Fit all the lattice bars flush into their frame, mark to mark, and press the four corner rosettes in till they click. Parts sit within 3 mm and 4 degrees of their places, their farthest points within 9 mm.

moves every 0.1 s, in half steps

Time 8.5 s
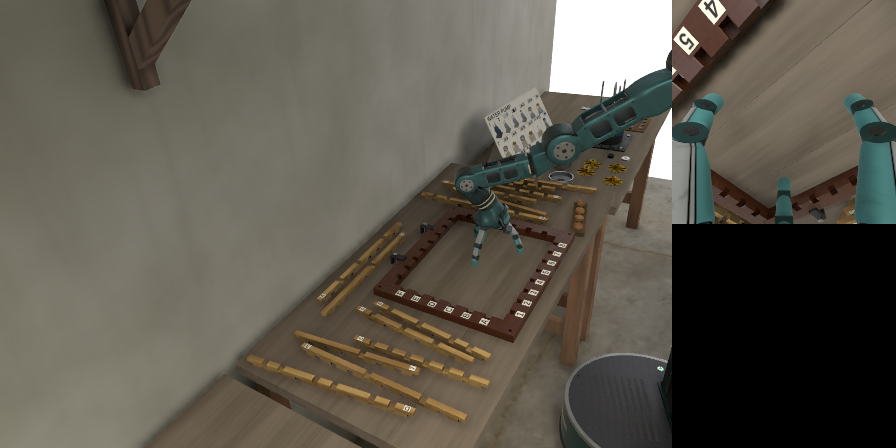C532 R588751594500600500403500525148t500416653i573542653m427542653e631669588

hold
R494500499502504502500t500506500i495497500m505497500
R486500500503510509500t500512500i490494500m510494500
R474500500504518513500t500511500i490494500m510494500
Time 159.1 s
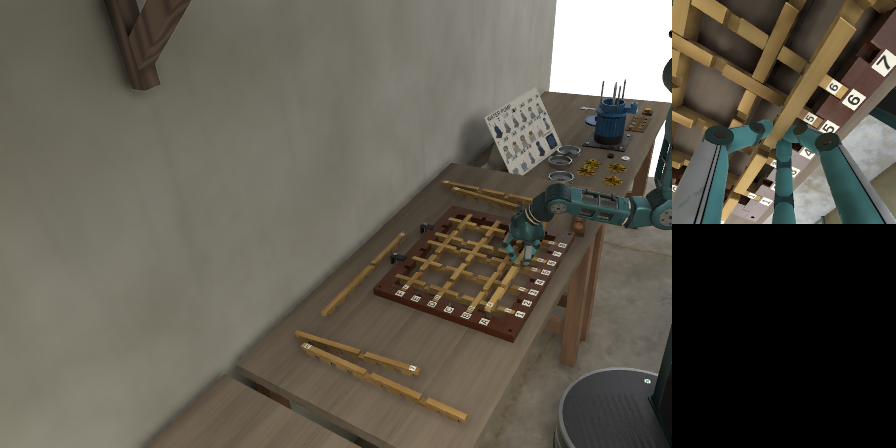C532 R609756580497600502581503442007t500477652i505503651m494504647e690707556

R502522500t501538474i476473472m508480489
Rt501538474i476473472m508480489
Rt501538474i476473472m508480490
Rt501538474i476473472m508480490
Rt501538474i476473472m508480490
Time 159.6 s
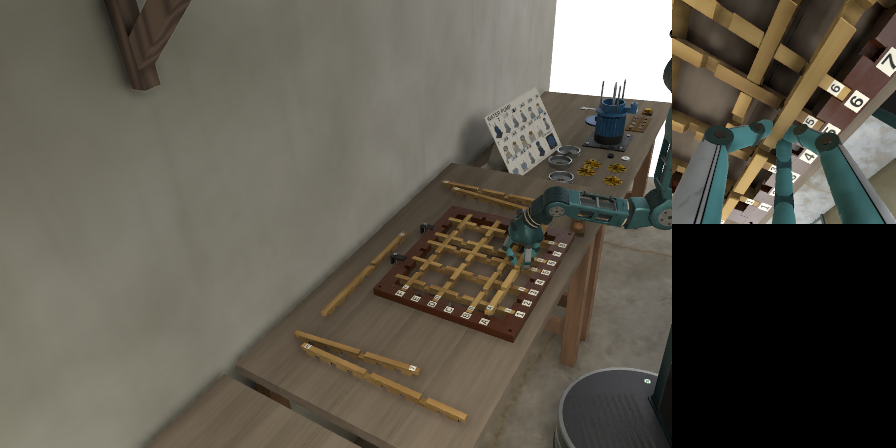C532 R609758580498600501581502441007t500477652i505503651m494504647e689706556

Rt501538474i476473472m508480490
Rt501538474i476473472m508480490
Rt501538474i476473472m508480490
Rt501539474i476473472m508480490
R500502500498500500500t501539474i476473472m507480490
R502506502496500499500t501539474i476473472m507480490
R501512504t501539474i476473472m507480490
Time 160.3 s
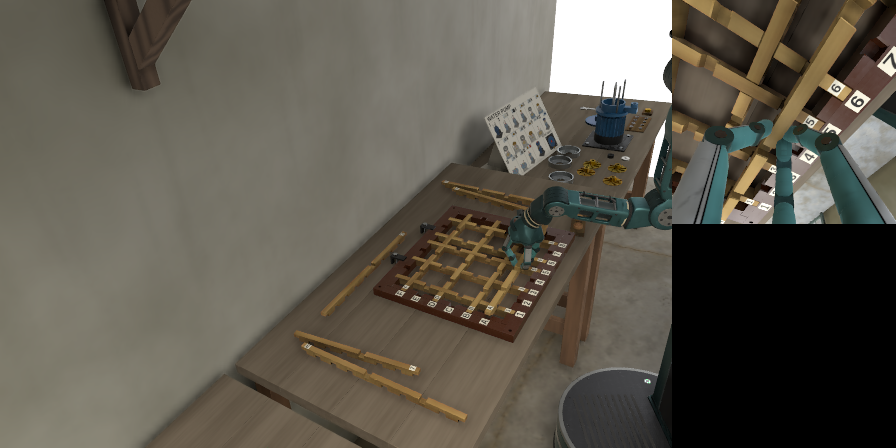C532 R609759580498600500581501441007t500477652i505503651m494504647e689706556

R502518502498500500500t501539474i476473472m507480490
R500522500t501539474i476473472m507480490
R500522500t501539474i476474472m507480490
R500520500t501539474i476474472m507480490
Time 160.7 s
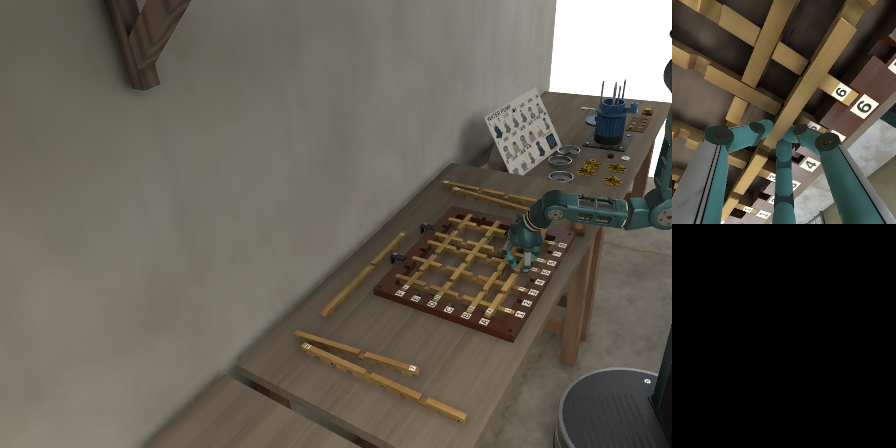C532 R609763580498600499581501441007t500477652i505503651m494504647e689706556

R500518500t501539474i476474472m507480490
R502512500t501539474i476474472m507480490
R502510500t501539474i476474472m507480490
Rt500538475i474473470m526485476
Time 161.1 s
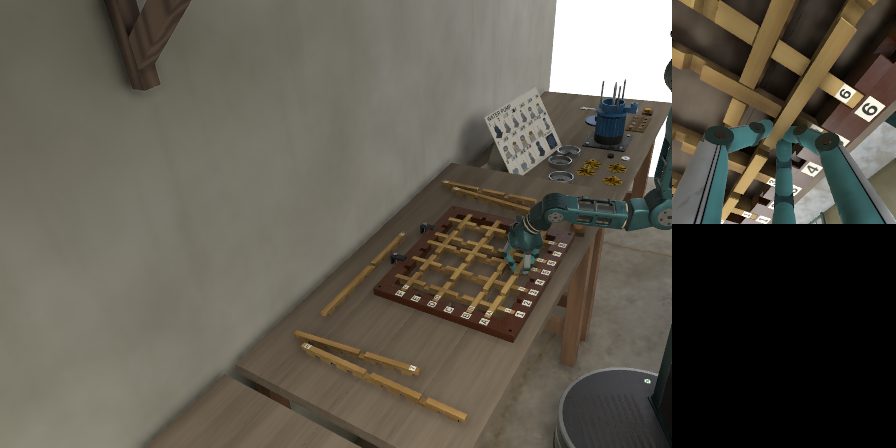C532 R609764580498600499581501441007t500477652i505503651m494504647e688706556

Ri474473470
Rt500538474i475471468m519490485
Ri475471468
Rt500535478i474474470m517491487
R502508500t500517492i487489490m508496495
R502506500t500499500i501500500m500500501
R502504500m499500500
R502502500t500499500i501501500m499501500
R502498500
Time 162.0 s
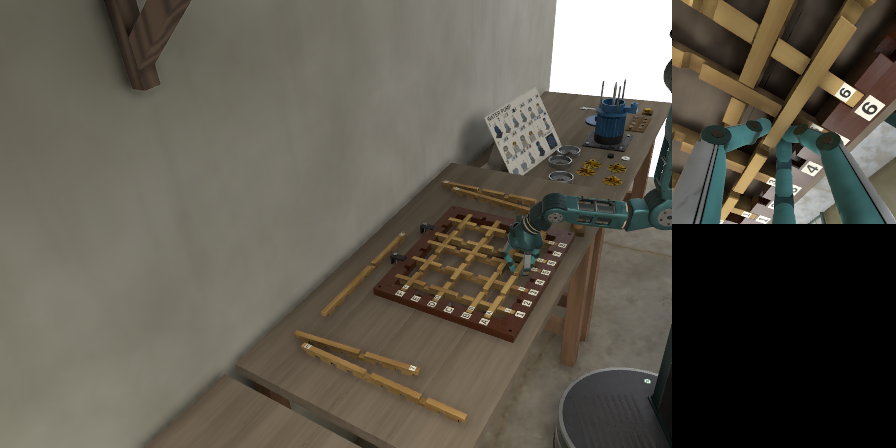C532 R609764580498600499581501441011t500474652i505503651m492505647e689707556

R504496501
R504486501t500502499
R504474499498500500500t500502499i501501500
R507474495496500497500t500497499i507504500m493504502
